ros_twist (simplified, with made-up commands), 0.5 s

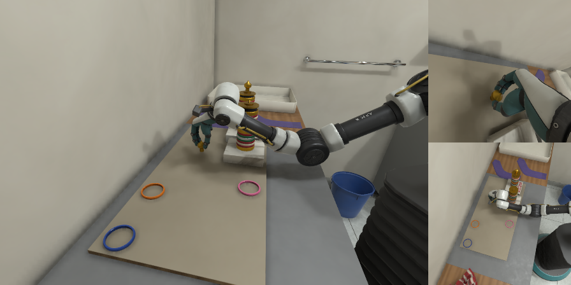R 618 -469 68, 0 0 -100, 50 -87 0, 22, tips 15 29 124, 24 66 125, 6 65 125, -10 42 56, -22 41 51. Base. Camera 733 240 438, -20 -87 -45, -98 21 2

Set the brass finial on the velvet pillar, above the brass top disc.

twist: {linear: {x: -0.015, y: 0.050, z: 0.084}, angular: {x: 0.01, y: 0.00, z: 0.66}}
gripper: {position: 0.007}
thumb: {thumb_x: 0.000, thumb_y: 0.000, thumb_z: 0.000}
index: {index_x: 0.000, index_y: 0.000, index_z: 0.000}
middle: {middle_x: 0.000, middle_y: 0.000, middle_z: 0.000}
ring: {ring_x: 0.000, ring_y: 0.000, ring_z: 0.000}
little: {little_x: 0.000, little_y: 0.000, little_z: 0.000}
cmd_vel: {linear: {x: 0.000, y: 0.000}, angular: {z: 0.000}}
